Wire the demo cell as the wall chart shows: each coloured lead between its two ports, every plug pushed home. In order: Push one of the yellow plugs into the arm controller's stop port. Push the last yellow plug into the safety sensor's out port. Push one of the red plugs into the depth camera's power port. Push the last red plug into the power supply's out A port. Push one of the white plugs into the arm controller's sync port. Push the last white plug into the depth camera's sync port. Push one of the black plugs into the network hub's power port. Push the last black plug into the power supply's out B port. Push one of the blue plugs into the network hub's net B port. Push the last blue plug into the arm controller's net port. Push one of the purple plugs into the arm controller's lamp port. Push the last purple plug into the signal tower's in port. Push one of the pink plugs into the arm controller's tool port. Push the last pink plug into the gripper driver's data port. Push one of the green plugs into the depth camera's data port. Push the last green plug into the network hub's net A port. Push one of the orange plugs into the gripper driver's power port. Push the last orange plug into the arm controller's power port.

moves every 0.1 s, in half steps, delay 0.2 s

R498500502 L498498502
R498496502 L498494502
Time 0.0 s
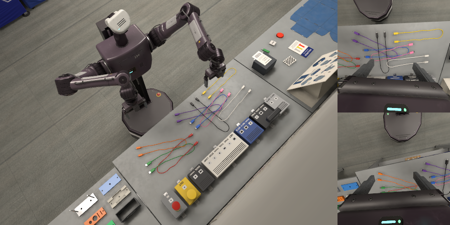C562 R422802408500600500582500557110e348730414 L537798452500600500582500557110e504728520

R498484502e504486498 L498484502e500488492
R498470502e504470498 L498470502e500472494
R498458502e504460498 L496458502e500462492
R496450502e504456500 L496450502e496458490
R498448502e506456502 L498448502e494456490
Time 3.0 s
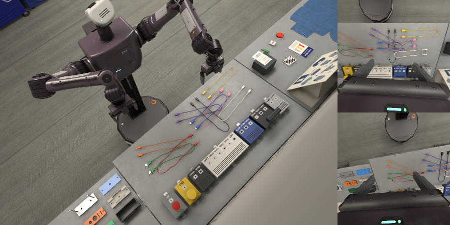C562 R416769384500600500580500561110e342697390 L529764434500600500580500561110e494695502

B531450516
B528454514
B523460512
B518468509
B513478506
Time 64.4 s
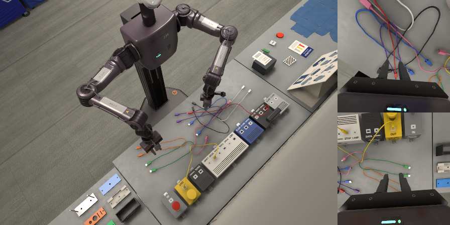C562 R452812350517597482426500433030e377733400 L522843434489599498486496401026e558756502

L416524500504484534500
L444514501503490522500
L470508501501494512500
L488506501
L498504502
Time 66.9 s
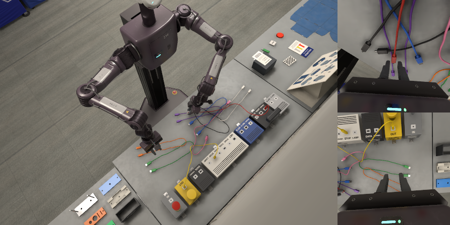C562 R452812350517597482426500433030e377733400 L497858432459591499503500400021e552770498

L516498503
L518498505
L514498505
hold
L502498502
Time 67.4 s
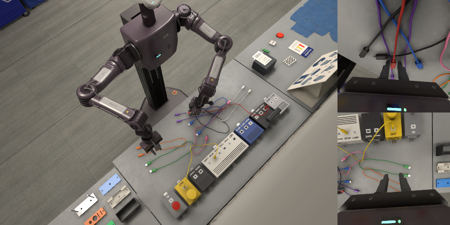C562 R452812350517597482426500433030e377733400 L499860432459591499503500400021e552770498

L500498502500500500479
hold
hold
hold
hold
hold
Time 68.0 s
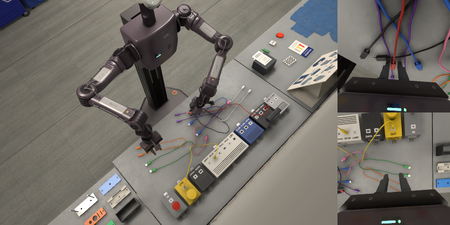C562 R452812350517597482426500433030e377733400 L500860432459591499503500400016e553770498

hold
hold
L500480502500502494500
L504458502501506488500
L526446505499512480500
L554444508497516474500
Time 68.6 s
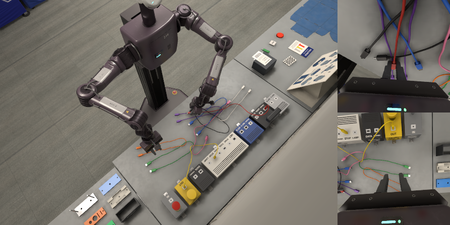C562 R452812350517597482426500433030e377733400 L500859432461592499502500400012e553769498

L587454514495516470500e518440507
L611466519493516468500e521432513
L619470519493516468500e519428517
L619470519493518468500
L617472519493518468500
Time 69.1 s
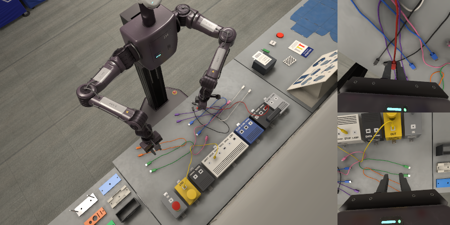C562 R452812350517597482426500433030e377733400 L518846434485599499488497401012e557754499

L617474521493518468500
L617474519491516468500
L617476521489516469500
L617478521487518469500
L615478521487518469500
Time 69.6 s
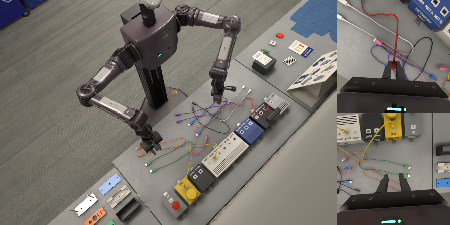C562 R452812350517597482426500433030e377733400 L551839439514599492471497404012e563742509

L615480523487516469500
L615480523485516469500
L615482523483516469500
L617484523483516469500
L615486523483518469500
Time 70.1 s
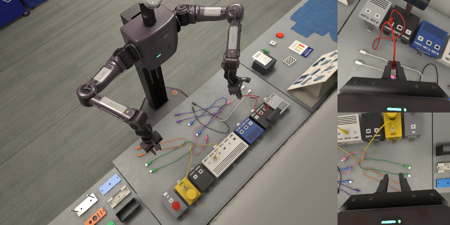C562 R452812350517597482426500433030e377733400 L583833444539589476454497411012e568738527

L615486523481518471500e503522574
L615488525479518471500e501534572
L613490525479518471500e497542562
L605498517481518473500e496540534
Re506502496 L594506504479518473500e498542506
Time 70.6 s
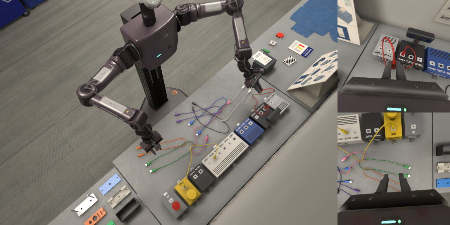C562 R452812350517597482426500433030e377733400 L616829450556570456440498420012e569743548

L575520487479518475500e501552478
L555534476479516477500
L529540475485512485500
L511538484490508492500
L500528492
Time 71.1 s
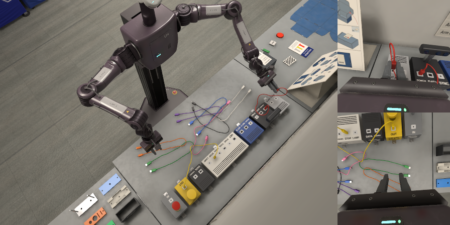C562 R452812351517597482426500433030e377733400 L640834449562546436428500431012e569755548

L496518498
L498508500
L496504500
L498500500
hold
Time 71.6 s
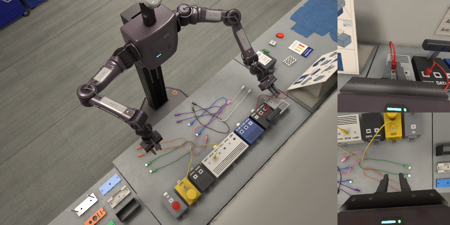C562 R452812351517597482426500433030e377733400 L642841447561541432425501433012e568762543

hold
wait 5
L498506506502500502500
L499512512504500504500
L502510510
L500506506502500502500
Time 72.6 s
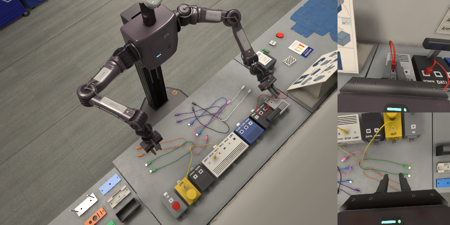C562 R452812351517597482426500433030e377733400 L642842447560542432425500433012e568762543

L496502496
L495498486
L495496478
L493498472
L493498472
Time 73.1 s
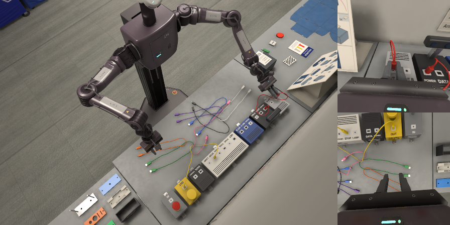C562 R452812351517597482426500433030e377733400 L642844446560544433425500433012e568762542

L493498474
L495498480
L497498488
L498498498
L500498510
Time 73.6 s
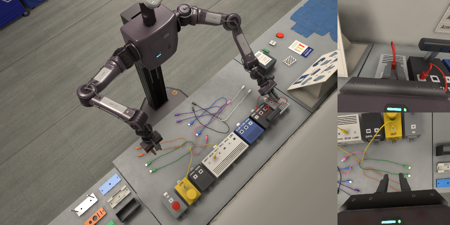C562 R452812350517597482426500433030e377733400 L640844439560544433425500434012e568764536

L501498522
L503498530
L503498532
L503498530
L501498520
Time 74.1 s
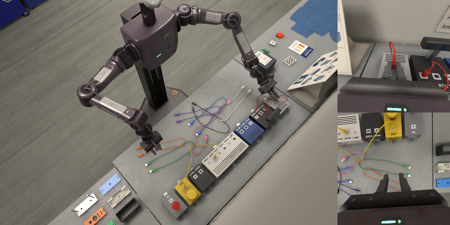C562 R452812351517597482426500433030e377733400 L641844443560544433425500433012e568763538

L499498512
L498498504
hold
L498506502
L498514502
L498518502
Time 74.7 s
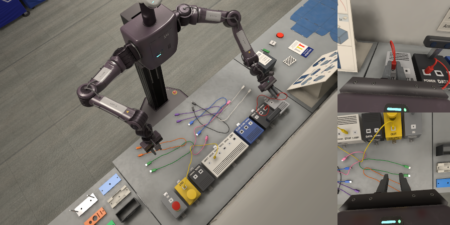C562 R452812351517597482426500433030e377733400 L642844447560544433425500433012e568763542

L498522502
L498524502
L498522502
L498510502
L498504502
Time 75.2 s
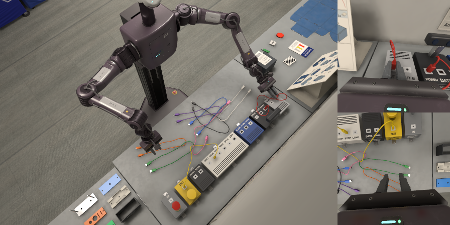C562 R452812351517597482426500433030e377733400 L642846447560542432426500433012e567766540

hold
hold
hold
hold
L498504502500500500514
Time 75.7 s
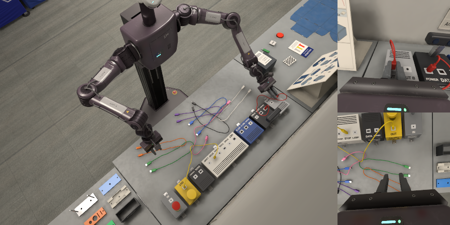C562 R452812351517597482426500433030e377733400 L642846447560543433425500433012e568765540

hold
hold
hold
L498500500
hold
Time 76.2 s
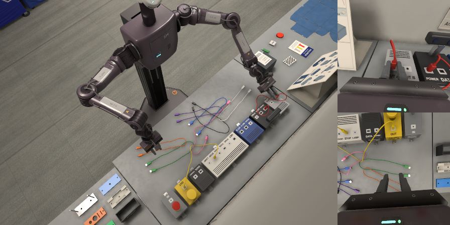C562 R452812351517597482426500433030e377733400 L642847447560543433425500433024e568765540

L496494504
L489486514502502502500
L481474523506506504500
L468466537510510506500
L460462542514514507500
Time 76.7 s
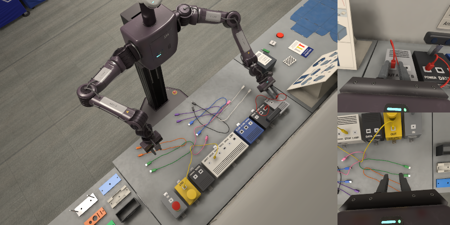C562 R452812350517597482426500433030e377733400 L640845448559545433425500434026e568764542

L460472536522522509500
L465490524530530511500
L469502515536532512500
L471506511535534514500
L471508513538534512500e503486474
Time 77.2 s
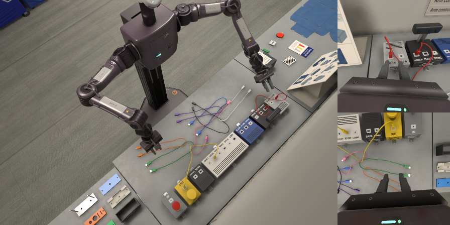C562 R452811351517597482426500433030e377733400 L631839457541562433413505451026e568752555

L471508515538534510500e506490464
L469508515536534510500
L473506513538532508500
L473506513538532504500e505488434
L471506513538532502500e503496434
